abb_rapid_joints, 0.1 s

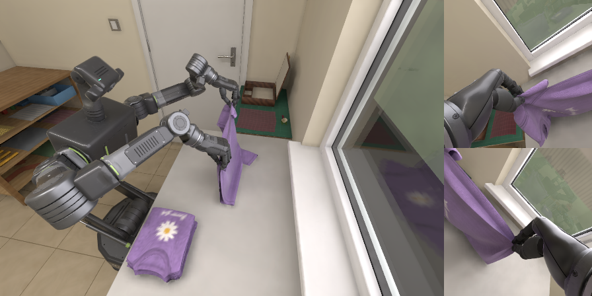R joints 132 27 -96 96 -99 64 -127, 584 -16 242, 16 6 -99, 91 38 17, 0, tips 15 39 125, 21 49 125, 5 50 126, -12 46 122, -27 49 110. L joints 110 51 -53 109 57 -106 55, 548 283 303, 25 7 -97, -93 -24 -26, 0, tips 17 -38 124, 22 -51 126, 7 -48 124, -12 -47 122, -28 -49 109. Torso joints 150. Base. Camera 726 -498 749, -21 72 -66, 96 28 1
T_ROB_R: MoveAbsJ [131.9,27.1,-96.0,95.7,-99.1,63.8,-127.0], vmax, fine, tool0;
T_ROB_R: g_MoveTo 0.0;
T_ROB_R: Set_thumb [14.6,38.6,124.6];
T_ROB_R: Set_index [21.4,49.2,125.3];
T_ROB_R: Set_middle [4.9,50.0,126.5];
T_ROB_R: Set_ring [-12.4,46.5,122.0];
T_ROB_R: Set_little [-27.1,49.2,109.5];
T_ROB_L: MoveAbsJ [109.7,51.1,-53.5,109.0,57.3,-106.4,54.9], vmax, fine, tool0;
T_ROB_L: g_MoveTo 0.0;
T_ROB_L: Set_thumb [16.6,-37.9,124.2];
T_ROB_L: Set_index [22.5,-51.0,125.9];
T_ROB_L: Set_middle [6.8,-48.1,124.3];
T_ROB_L: Set_ring [-12.3,-47.3,121.9];
T_ROB_L: Set_little [-27.8,-49.0,108.7];
Set_torso [150.3];
Set_base [0.0,0.0,0.0];

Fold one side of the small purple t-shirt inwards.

T_ROB_R: MoveAbsJ [131.9,27.0,-96.0,95.6,-99.0,63.8,-127.1], vmax, fine, tool0;
T_ROB_R: Set_thumb [21.6,83.6,97.0];
T_ROB_R: Set_index [17.8,22.6,110.4];
T_ROB_R: Set_middle [5.0,34.7,117.7];
T_ROB_R: Set_ring [-12.4,46.4,122.0];
T_ROB_R: Set_little [-27.0,49.1,109.5];
T_ROB_L: MoveAbsJ [109.7,51.1,-53.5,109.0,57.3,-106.5,54.9], vmax, fine, tool0;
T_ROB_L: Set_thumb [22.1,-81.0,98.2];
T_ROB_L: Set_index [18.2,-24.2,111.5];
T_ROB_L: Set_middle [4.7,-37.5,118.1];
T_ROB_L: Set_little [-27.7,-48.9,108.8];
Set_base [-0.2,-0.1,0.0];
